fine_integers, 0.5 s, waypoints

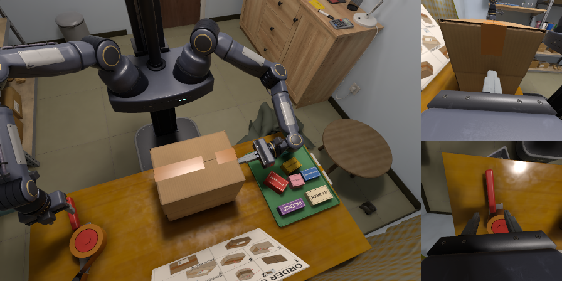R 523 -448 130, 0 0 -100, -18 98 0, 56. L 525 199 131, -4 -98 -21, -100 4 0, 0. Base. Camera 838 -96 918, -47 23 -85, 34 94 7
52266,-44833,13048,-2826,31274,13,5571,52478,19949,13086,13294,-13800,10798,0,0,0,0

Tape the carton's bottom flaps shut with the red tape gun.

52216,-44821,2016,-2839,31273,16,5571,52465,19945,13096,13296,-13801,10797,0,5,1,1
